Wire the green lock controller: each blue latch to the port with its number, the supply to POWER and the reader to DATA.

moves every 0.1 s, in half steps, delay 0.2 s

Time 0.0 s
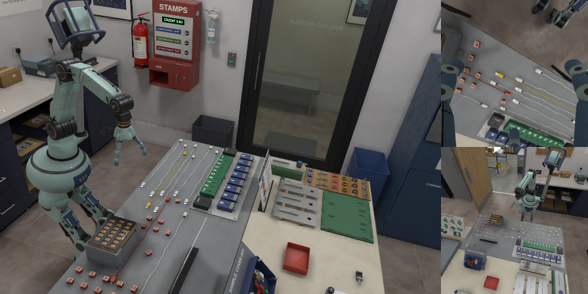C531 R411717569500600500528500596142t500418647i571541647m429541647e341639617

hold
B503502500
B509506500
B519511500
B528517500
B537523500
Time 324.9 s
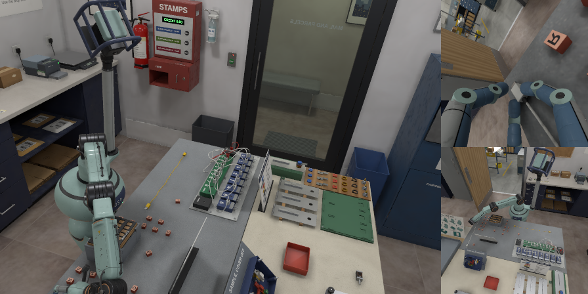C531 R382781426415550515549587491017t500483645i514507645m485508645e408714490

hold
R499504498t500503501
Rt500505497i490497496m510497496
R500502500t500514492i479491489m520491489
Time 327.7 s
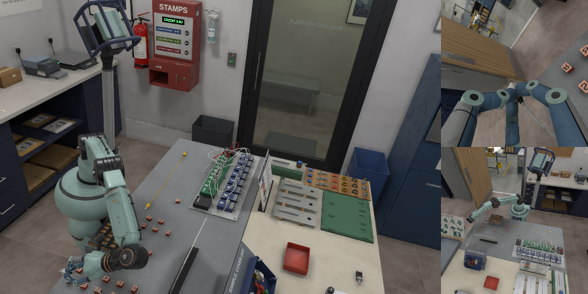C531 R399740430409542503542591498005t500495641i512502644m487503645e417687500

R559426493497466515500
R559432487496460514500
R558436483496456514500t500509494i470492479m530491479
R557442481494450515500
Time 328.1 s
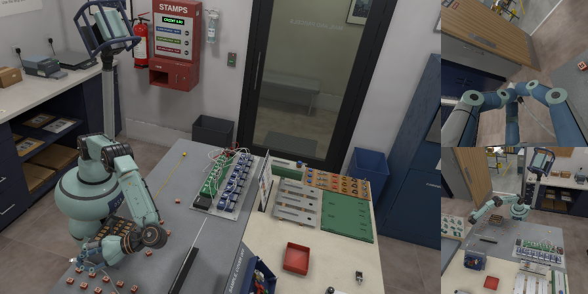C531 R412724427408532478532595506005t500495641i512502644m487503645e423677509

R557448481493448514500
R559450480493446511500t500509495
R559454480493446511500
R559458480492446509500
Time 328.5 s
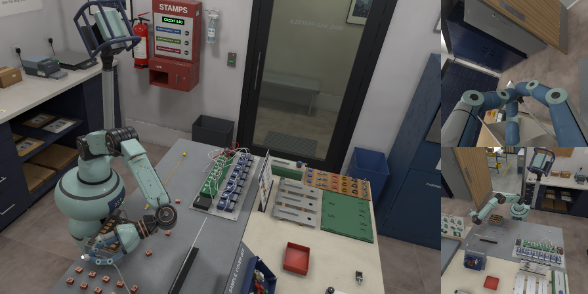C531 R425711422420522443519598511004t500495641i512503644m487503645e424664519

R560460479491444508500m531491479
R562458477491444508500
R563458476491446505500t500508495
R565456475491444502500
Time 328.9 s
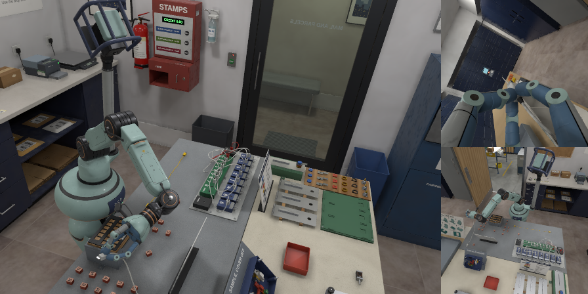C531 R439702416449512415507599510004t500496642i512503644m487503645e421653527

R561452473491444502500i470491478
R555448472491448502500m531491478
R551446473493452501500
R548446473494456502500
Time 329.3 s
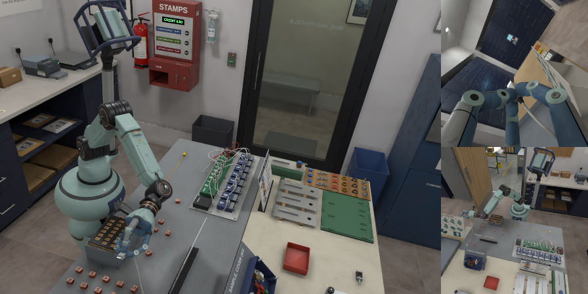C531 R454691410486505401502600505004t500495642i512503644m487503645e415646531

R540444477496460501500
R535444479494466499500i469491478
R529442479496470498500
R525444480497474500500t500507496
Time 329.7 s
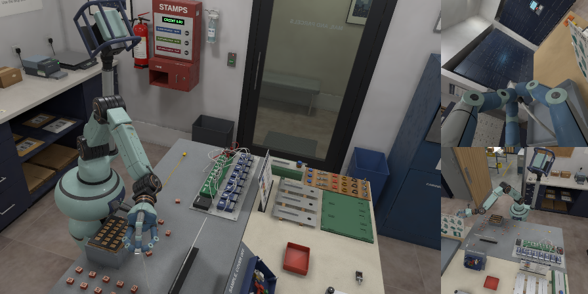C531 R464679405515502401500600502004t500495642i512503644m487503645e409642532

R519442482497480500500m532491478
R513442484499484498500
R507444486499488498500
R502444493
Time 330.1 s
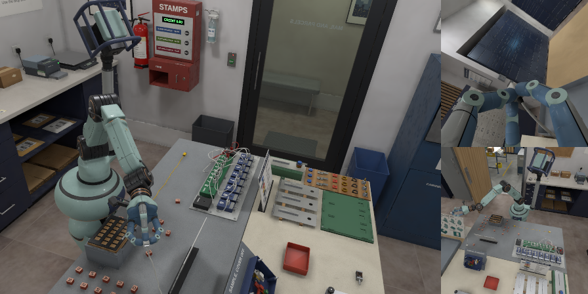C531 R469669402529500404499600500005t500495642i512503644m487503645e407641531

R500444497500498500500
R502442499
R500442500i469492477m532491477
R500442500
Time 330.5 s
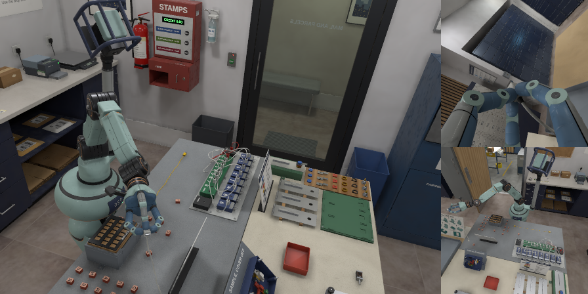C531 R470655401533500406500600500005t500495642i512503644m487503645e404639532

R500440500
R498436501i469492478m532492478
R498432504
R496428511t500506497
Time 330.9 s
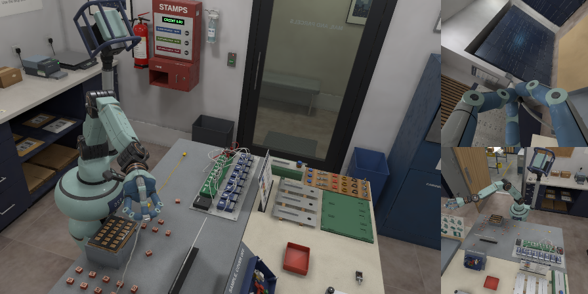C531 R470642401533500406500600500005t500495642i512503644m487503645e403638534

R495424519
R493420529
R492422538
R493426548
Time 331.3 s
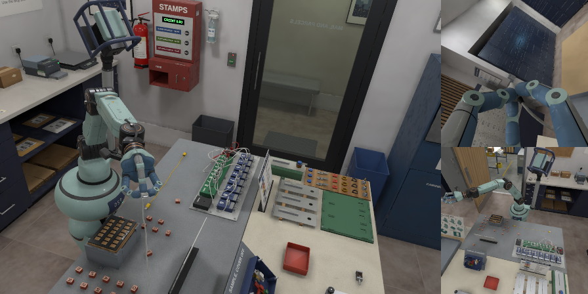C531 R469626405533500406500600500005t500495642i512503644m487504645e402636537

R493432558
R492438569
R493442582
R496446592
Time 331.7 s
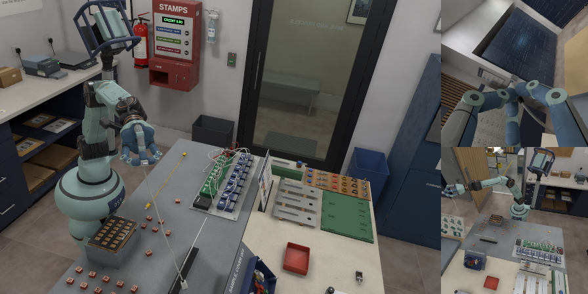C531 R467611417533500406500600500005t500495642i512503644m487504645e398631546

R497452599
R497458606
R499464615
R503472620
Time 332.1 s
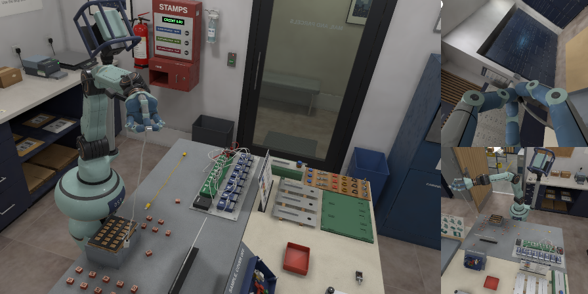C531 R466600439533500406500600500005t500495642i512503644m487504645e391625560

R506478620500500500500t500505497
R509484623i468493477
R510488622
R514492621
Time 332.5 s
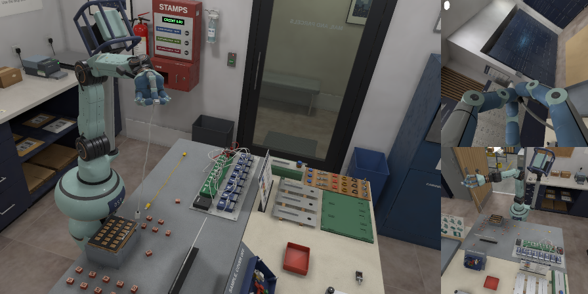C531 R467595465533499406500600499005t500495642i512503644m487504645e380622573

R517494621i469493478
R520496621
R523498621
R526502619
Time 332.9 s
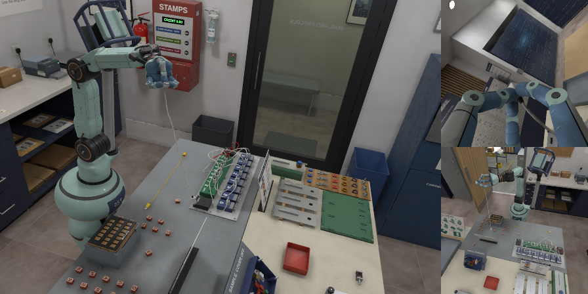C531 R470593489533500406500600500005t500495642i512503644m487504645e373621577

R528502618
R530502618500502500500
R532504619
R533506621
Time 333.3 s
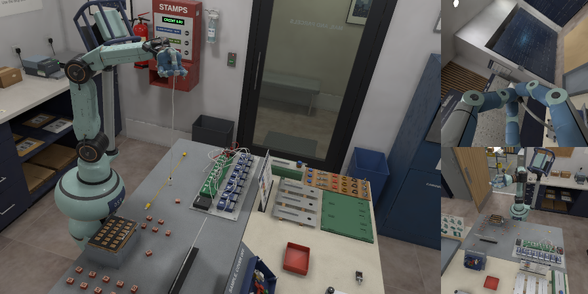C531 R476593517532500405500600500005t500495642i512503644m487504645e373621575

R533506621t500504498
R532504619
R531504612
R521504569i468493477m532492477
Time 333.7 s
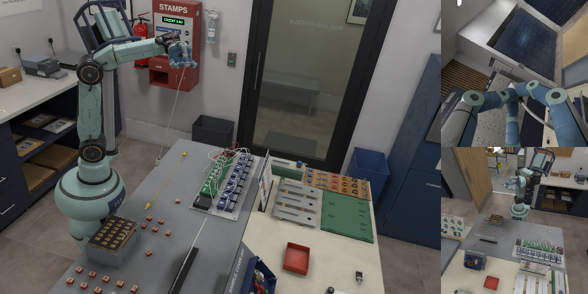C531 R482594544532500405500600500005t500495642i512503644m487503645e384622577

R510502525
R503500500
Rm532493478
hold
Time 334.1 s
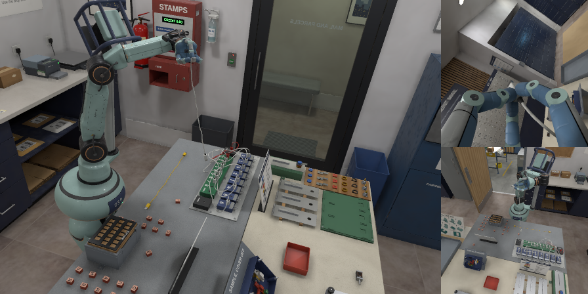C531 R484594552532500405500600500005t500495642i512503644m487503645e389623580

hold
R501500502
R503500500
hold
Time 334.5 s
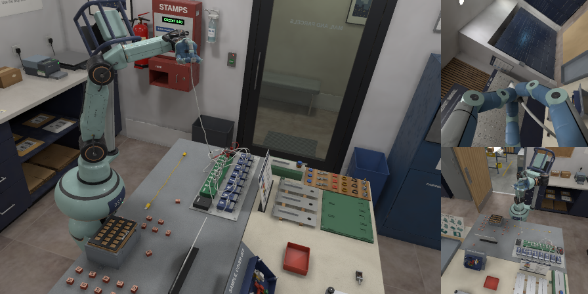C531 R485595552532500405500600500005t500495642i512503644m487504645e389623580

hold
hold
hold
R509502542
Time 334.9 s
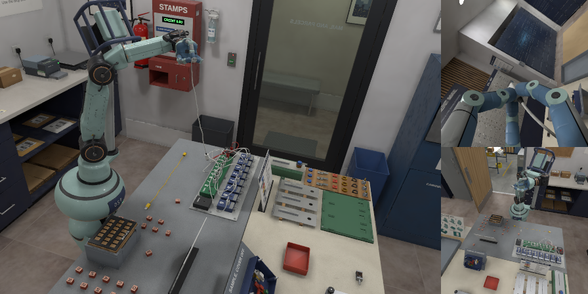C531 R485595553532500405500600500005t500495642i512503644m487504645e389623580

R519504583t500503498
R524504597i468494477
R519504586
R512502571
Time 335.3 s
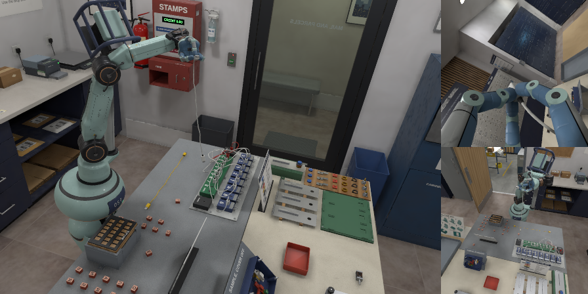C531 R488595566532500405500600500005t500495642i512503644m487504645e397625586

R509500560
R508500553
R506500545m532493477
R504500530t500503499
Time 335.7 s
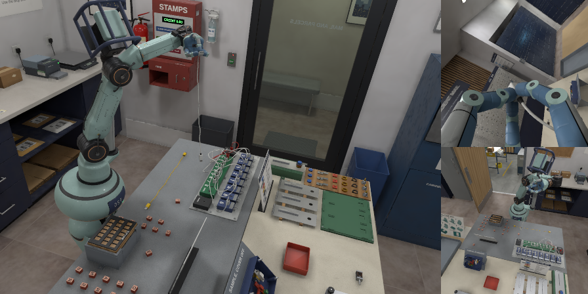C531 R491595580532500405500600500005t500495642i512503644m487504645e404629595

R502500522
hold
hold
R500500500
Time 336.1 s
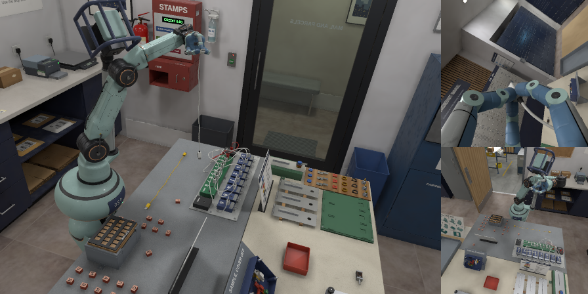C531 R491595585532500405500600500005t500495642i512503644m487504645e407631598

hold
hold
hold
R499500498
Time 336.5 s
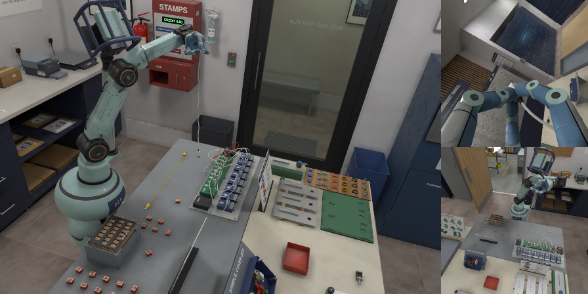C531 R491595586532500405500600500005t500495642i512503644m487504645e407631598

hold
R499498498
hold
R500500500
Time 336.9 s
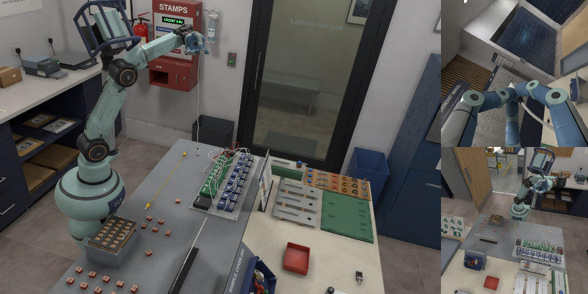C531 R491595585532500405500600500005t500495642i512503644m487504645e407631598

hold
hold
hold
Rm533493477
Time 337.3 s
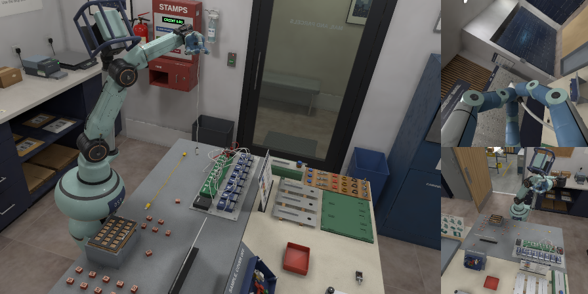C531 R491595585532500405500600500005t500495642i512503644m487504645e407631598

hold
Rt500502499i467494477
B499503500
B498506500
